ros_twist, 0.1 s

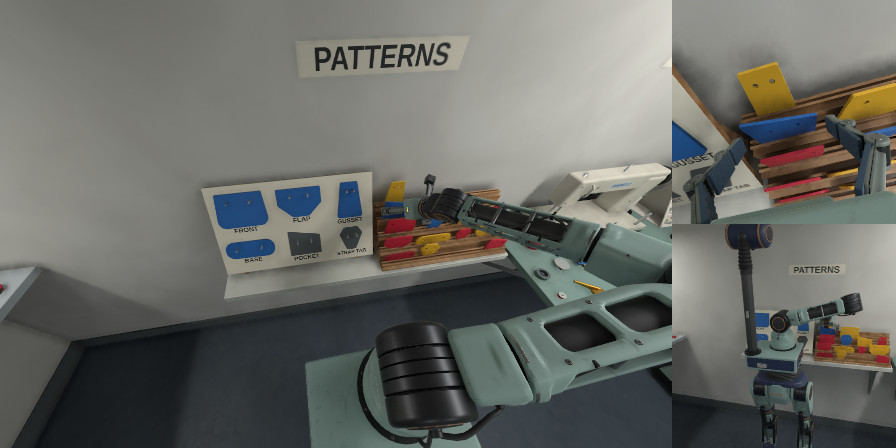R 531 -217 205, 71 0 -71, -1 -100 0, 128. Base. Head -10 48. Camera -2 121 772, 66 -12 -74, -17 -98 0

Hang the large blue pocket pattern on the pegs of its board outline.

twist: {linear: {x: 0.037, y: 0.002, z: -0.040}, angular: {x: 0.00, y: 0.00, z: 0.00}}
gripper: {position: 0.128}
cmd_vel: {linear: {x: 0.000, y: 0.000}, angular: {z: 0.00}}
head: {pan: 0.00, tilt: 0.00}
